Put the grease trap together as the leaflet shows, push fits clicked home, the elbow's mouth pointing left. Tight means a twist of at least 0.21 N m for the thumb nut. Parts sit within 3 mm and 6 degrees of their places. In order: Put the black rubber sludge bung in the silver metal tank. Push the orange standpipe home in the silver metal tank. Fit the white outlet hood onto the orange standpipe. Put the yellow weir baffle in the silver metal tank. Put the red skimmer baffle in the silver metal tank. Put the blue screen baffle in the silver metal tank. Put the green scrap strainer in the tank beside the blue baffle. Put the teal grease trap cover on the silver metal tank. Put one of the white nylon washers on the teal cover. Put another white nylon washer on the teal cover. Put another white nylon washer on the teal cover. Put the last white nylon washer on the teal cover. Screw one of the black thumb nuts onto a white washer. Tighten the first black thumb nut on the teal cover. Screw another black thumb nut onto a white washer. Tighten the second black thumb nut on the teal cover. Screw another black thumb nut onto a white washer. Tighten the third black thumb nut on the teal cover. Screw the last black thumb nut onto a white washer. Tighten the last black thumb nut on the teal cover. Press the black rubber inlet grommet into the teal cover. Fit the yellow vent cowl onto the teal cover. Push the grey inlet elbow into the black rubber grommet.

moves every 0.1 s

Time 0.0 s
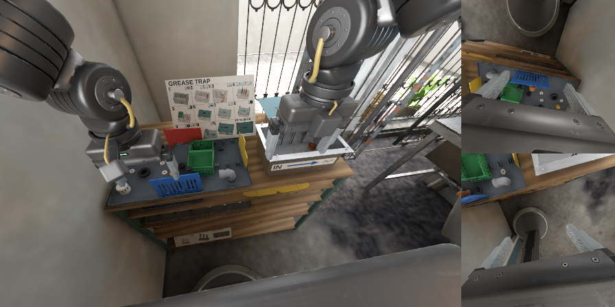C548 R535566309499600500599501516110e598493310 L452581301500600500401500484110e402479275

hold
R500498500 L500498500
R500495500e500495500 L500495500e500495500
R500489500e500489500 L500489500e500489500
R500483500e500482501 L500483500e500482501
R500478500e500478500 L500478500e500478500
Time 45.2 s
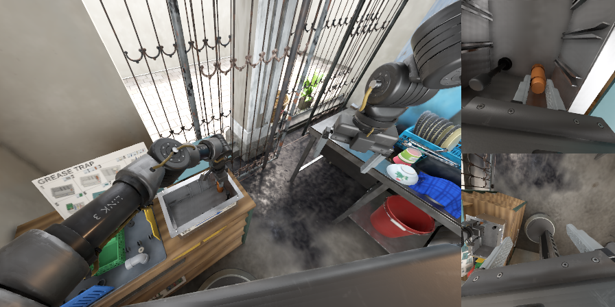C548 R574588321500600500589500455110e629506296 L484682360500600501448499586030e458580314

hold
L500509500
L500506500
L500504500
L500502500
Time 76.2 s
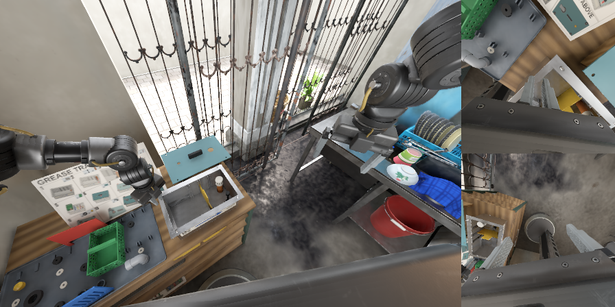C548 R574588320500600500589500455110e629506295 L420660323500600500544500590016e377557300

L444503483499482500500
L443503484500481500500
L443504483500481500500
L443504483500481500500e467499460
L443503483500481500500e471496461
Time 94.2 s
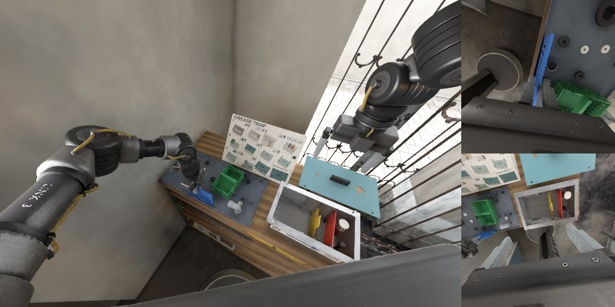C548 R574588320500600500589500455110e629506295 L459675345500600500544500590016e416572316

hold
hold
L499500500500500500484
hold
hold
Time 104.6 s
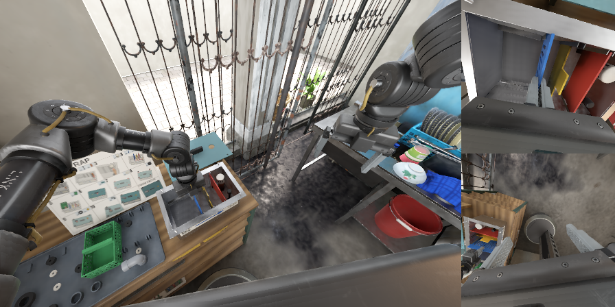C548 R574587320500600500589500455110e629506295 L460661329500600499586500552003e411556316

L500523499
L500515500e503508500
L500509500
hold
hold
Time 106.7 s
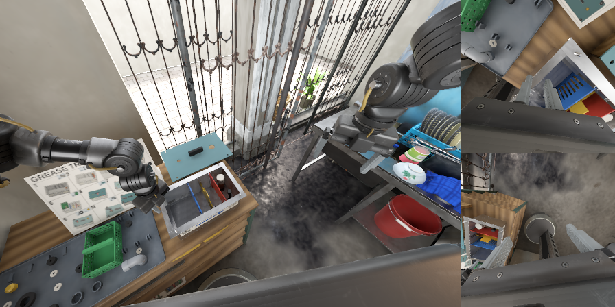C548 R574588320500600500589500455110e630506295 L428655313500600500547500588025e381553303

L445504472500473500500e448502459
L444506472499473500500e451505454
L444509473499473500500e454504452
L444512473499473500500e458508448
L446514474500474500500e460514442
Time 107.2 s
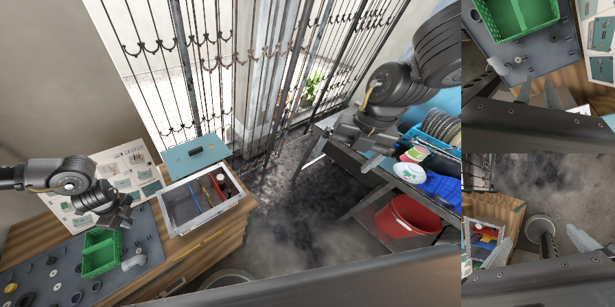C548 R574587320500600500589500455110e630505295 L402658300501600500504500600025e358554280

L445516473500473501500
L447516474500474501500
L450517475500476500500
L457515479500479500500
L464513482500483500500
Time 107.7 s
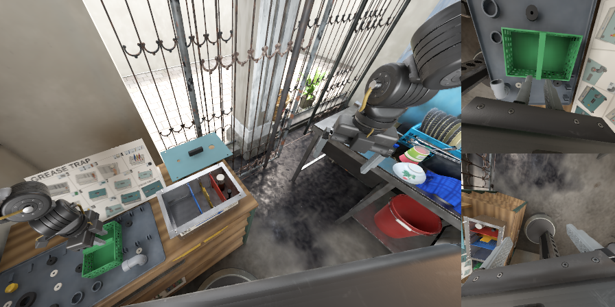C548 R574588320500600500589500455110e630506295 L378667289500600500464500593025e345560254

L474509488500487501500
L482506491500491501500
L491503496
hold
hold
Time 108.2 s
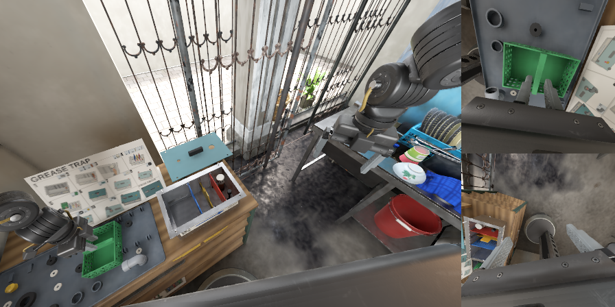C548 R574588320500600500589500455110e629506295 L372669285500600500455500589025e343561247

hold
L500506500
L500512500
L500518500
L500519501
L500518500
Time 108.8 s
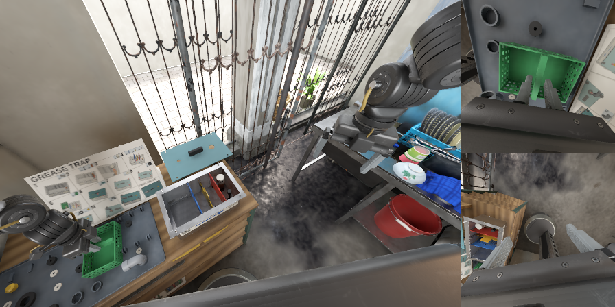C548 R574588320500600500589500455110e629506295 L372675285500600500455500589025e344564249

L500513500
L500507500
hold
hold
L500500500500500499475
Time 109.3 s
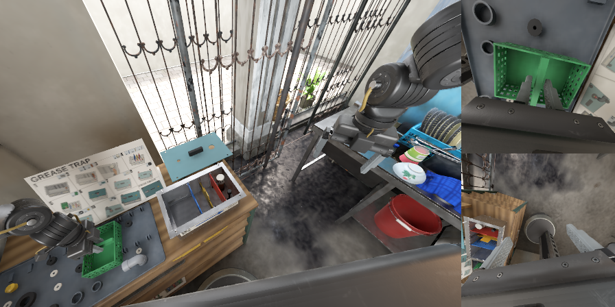C548 R574588320500600500589500455110e629506295 L372678285500600500455500589025e345566250

L500500500
hold
hold
hold
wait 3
L500491500
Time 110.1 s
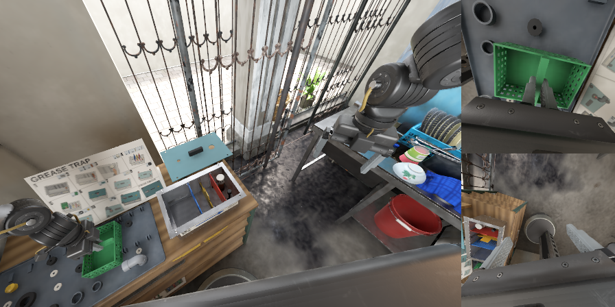C548 R574588320500600500589500455110e629506295 L372678285500600500455501589011e344566250

L501481500
L505465502
L510455504
L517450508500499500500
L524451512
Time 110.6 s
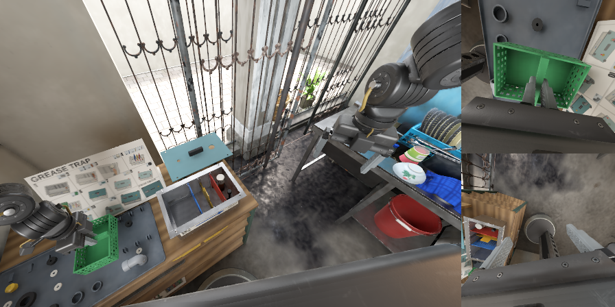C548 R574588320500600500589500455110e629506295 L376660287501600500454500589011e343559247

L533456516e505482524
L540462519500499500500e511482537
L545468521
L547473521499499500500
L549477522499499500500
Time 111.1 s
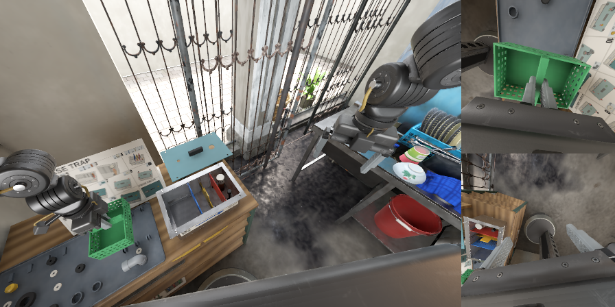C548 R574588320500600500589500455110e629506295 L396644296500600500453500588011e348551263

L549479523500498500500e532483554
L551481524e537477554
L551484524500499500500e539477551
L552486524500499500500e542482548
L552488524e544487544
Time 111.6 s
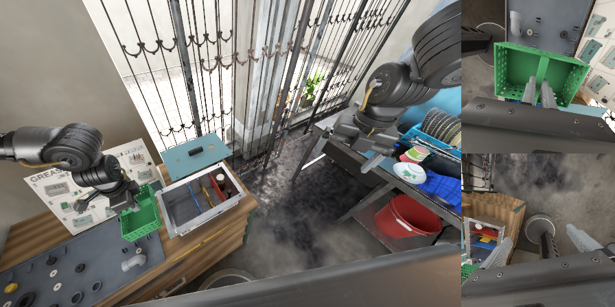C548 R574588320500600500589500455110e629506295 L420635308500600500450500587011e366542289

L552491524500498500500e547491541
L552494524e547495537
L550500523e547501533
L545507521500499499500e543506527
L532516515
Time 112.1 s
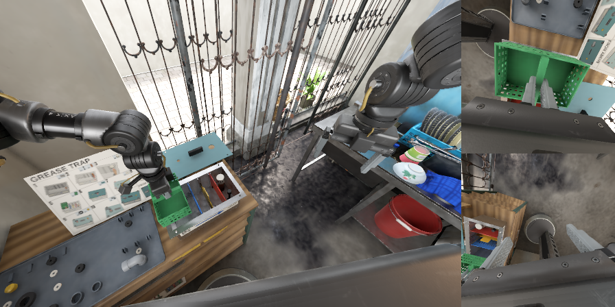C548 R574588320500600500589500455110e629506295 L443635319500600500449500586011e388541306

L519524508
L508524503
L502518501
L499509500
hold
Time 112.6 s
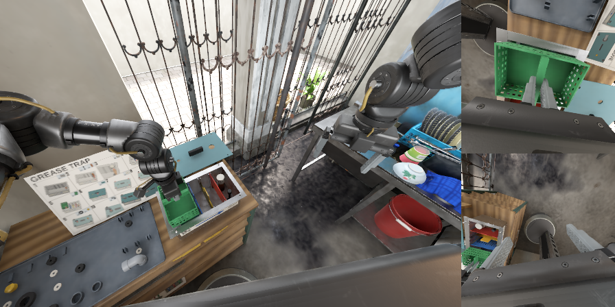C548 R574588320500600500589500455110e630506295 L447644321500600500448500586011e394548310

hold
hold
hold
L499504500
L499509500
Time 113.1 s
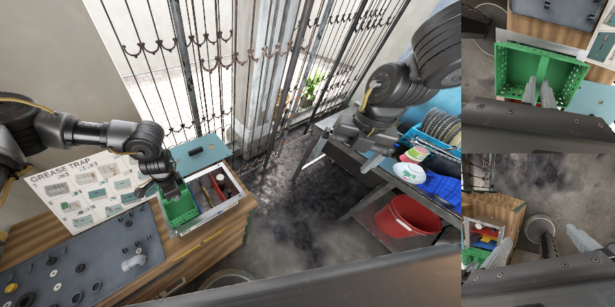C548 R574588320500600500589500455110e629506295 L446645321500600500448500586011e393548310

L500514500
L501517500
L501521500
L500524500
L499528499
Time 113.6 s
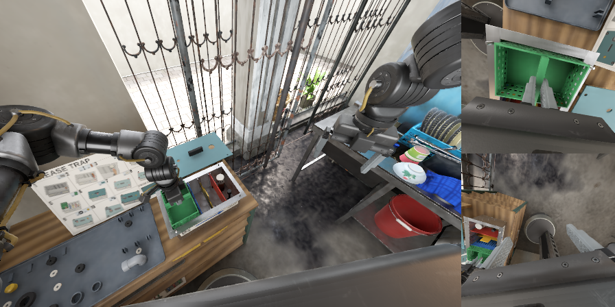C548 R574588320500600500589500455110e629506295 L447655321500600500448500586011e394555310

L499530499e503521500
L500528499e506518501
L500522500
L501516500
L500510500
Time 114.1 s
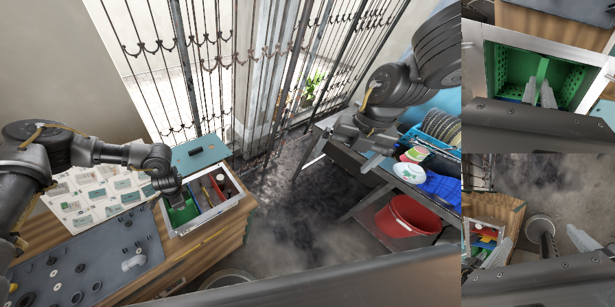C548 R574588320500600500589500455110e629506295 L447666321500600500448500586011e396564310

L500505500
hold
hold
hold
L499502500500499500511
L499501500
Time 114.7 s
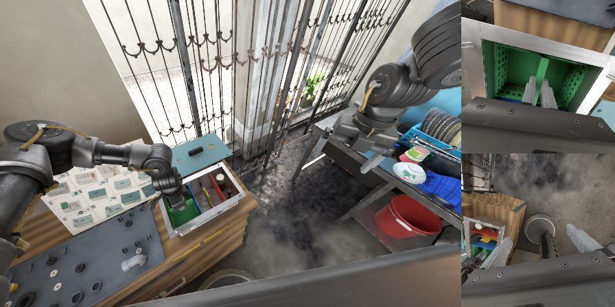C548 R574588320500600500589500455110e629506295 L447666321500600500448500586011e396565311

hold
L500501499500500500500
hold
L500499499
L500499500
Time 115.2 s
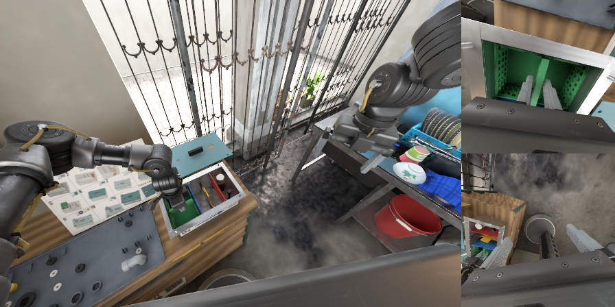C548 R574588320500600500589500455110e629506295 L446666321500600500448500585022e396565310

hold
hold
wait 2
L500492500
L499483500
L496473503
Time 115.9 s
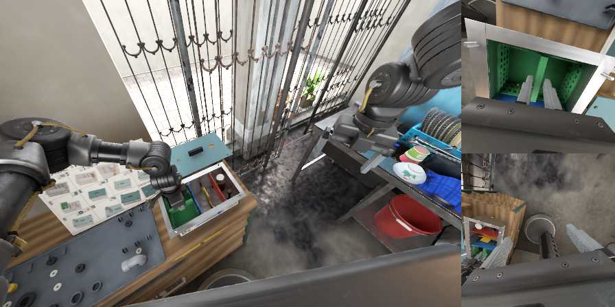C548 R574588320500600500589500455110e629506295 L446662321500600500448500585022e395563310

L492470506
L486476511
L481486515
L482495514
L487497511
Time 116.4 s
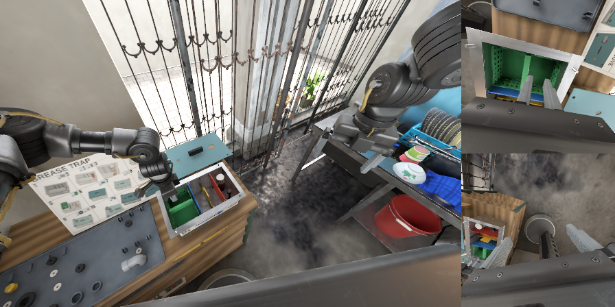C548 R574588320500600500589500455110e629506295 L440654327500600500448500585022e390555308

L493498506
hold
hold
hold
hold
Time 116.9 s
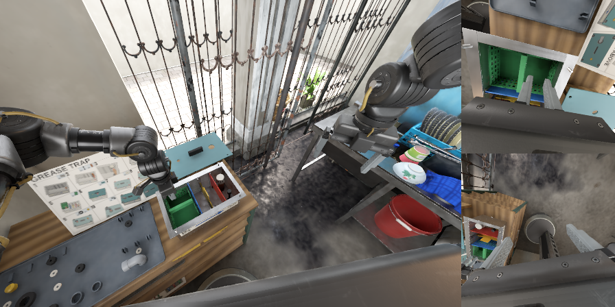C548 R574588320500600500589500455110e629506295 L438654328500600500448500585022e389555308

B500500496
B500500484
B500500466
R503500499 L502500500 B500500449
L504499500 B500500437
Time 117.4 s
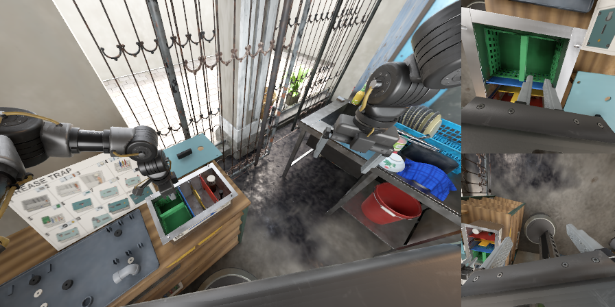C548 R575588320500600500589500455110e628506298 L439654328500600500448500585022e388555305

B500500430
R501500499 B500500429
B500500434
B500500442
B500500456
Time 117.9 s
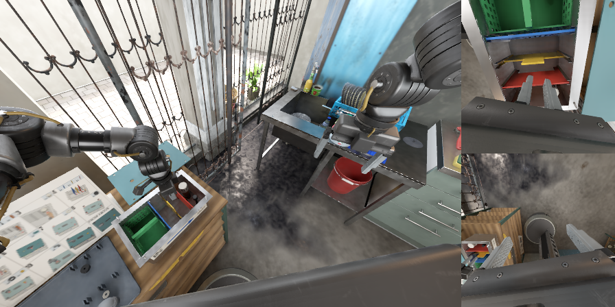C548 R574588320500600500589500455110e628506297 L439654328500600500448500585022e388555306

B500500473
L498501500
R497500501 L497501499
hold
hold
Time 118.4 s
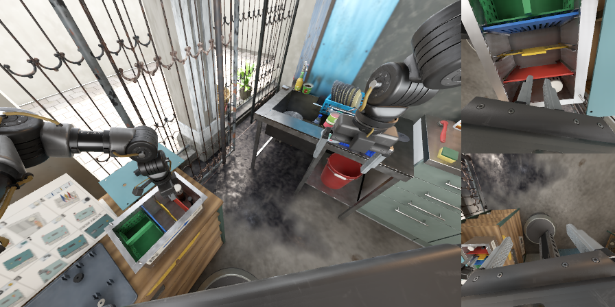C548 R574588320500600500589500455110e630506295 L438654327500600500448500585022e389555308

hold
hold
hold
hold
hold
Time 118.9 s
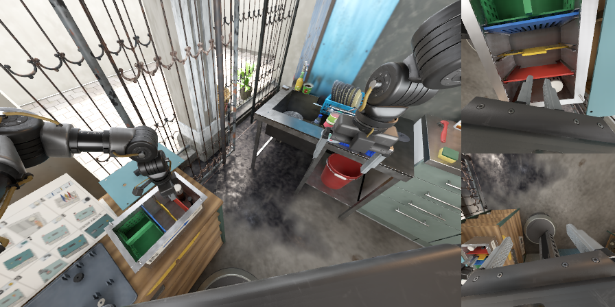C548 R574588320500600500589500455110e629506295 L438654327500600500448500585022e389555308

L495494504500499500507
L489489509500497500500
L476489520500494500500
L464494529500491500500
L455497536500489500500
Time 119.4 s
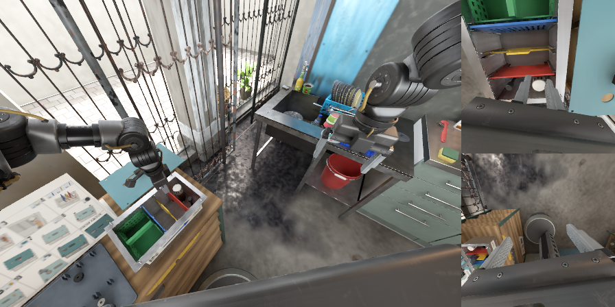C548 R574588320500600500589500455110e629506295 L428650336500600500441500581029e385553306

L451498539500489500500
L451499540500489500500
L452499539501488500500e498498499
L453498538501488500500
L455497536501489501500
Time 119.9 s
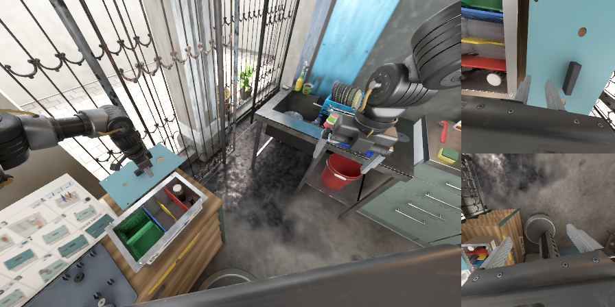C548 R574588320500600500589500455110e629506295 L405650354501600500426501568029e382552304

L461499531500491501500
L468500526500492501500
L476500520500494500500
L484499514501496500500
L492499507
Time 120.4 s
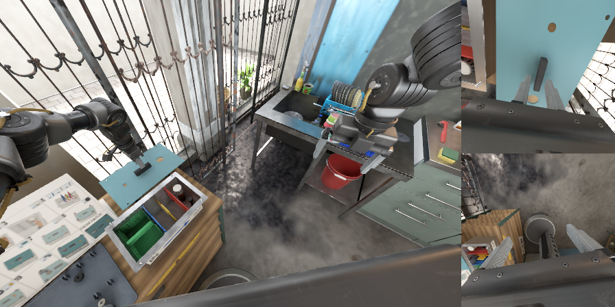C548 R574588320500600500589500455110e629506295 L392650364501600500420501560029e389555307

hold
hold
hold
hold
L500507500
L500514500
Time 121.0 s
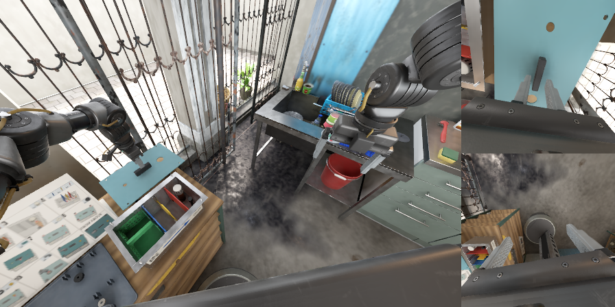C548 R574588320500600500589500455110e629506295 L392650365500600500420500559029e389556308

L500522500500501501500
L499523500
L499520500
L499516500
L500509500
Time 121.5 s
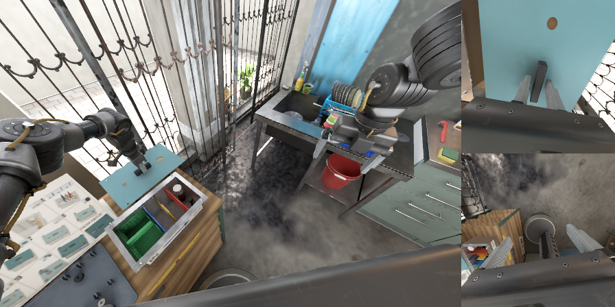C548 R574588320500600500589500455110e629506295 L391660365500600500420500560029e392563309

hold
hold
L500499500500500500471
hold
L500500500
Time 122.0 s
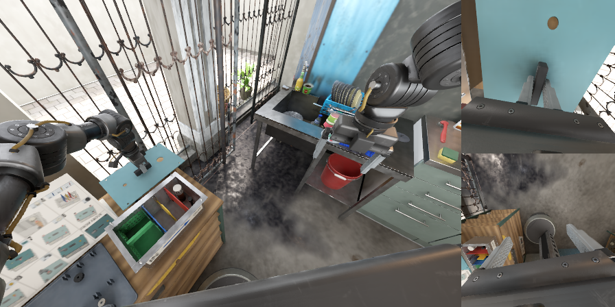C548 R574588320500600500589500455110e629506295 L392661365500600500420500560016e392563309

hold
hold
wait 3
L501491500500501500500
L501480499500502500500
L503464497500507500500
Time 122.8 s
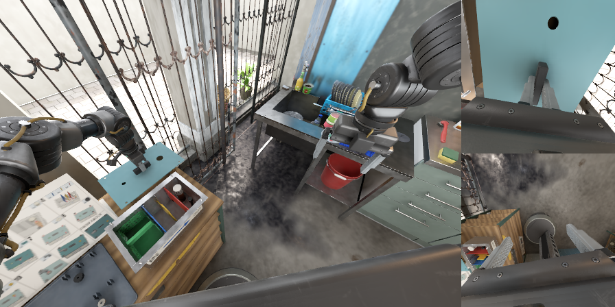C548 R574588320500600500589500455110e630506295 L392656364500600500421500562015e391561308

L505457492500513500500e484463492
L508462487500521500500
L511477482500527500500
L512491481499531500500
L512496482499531500500
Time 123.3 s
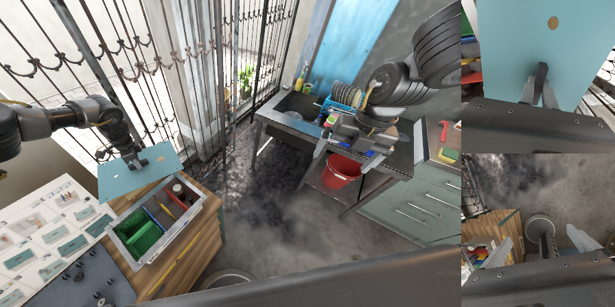C548 R574588320500600500589500455110e629506295 L396644358499600500453500588015e383547304

L512498482500531500500
L513498482500531499500
L513498480500531499500
L512498481500530500500e492497494
L512498482500530500500e492496494
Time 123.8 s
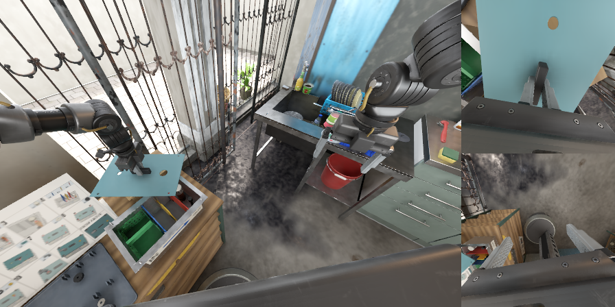C548 R574588320500600500589500455110e629506295 L402644349500600500503500600015e379544301

L512499482499530500500e495496496
L512498482500530500500e496492496
L513498482500531500500e498491497
L513498481500531500500e498490497
L512498481500531500500e497497497
